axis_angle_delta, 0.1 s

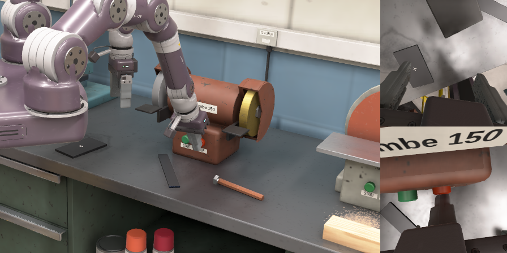R 525 116 67, 39 25 -89, 66 -75 8, 0. L 330 249 182, 0 0 -100, 0 -100 0, 94. Camera -179 -1440 768, 37 86 -35, 92 -38 6

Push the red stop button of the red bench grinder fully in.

right position: 0.7 0.6 0.2; rotation: 0.70 -0.69 0.16 0.5; gripper: 0.0
left position: 0.0 0.0 0.0
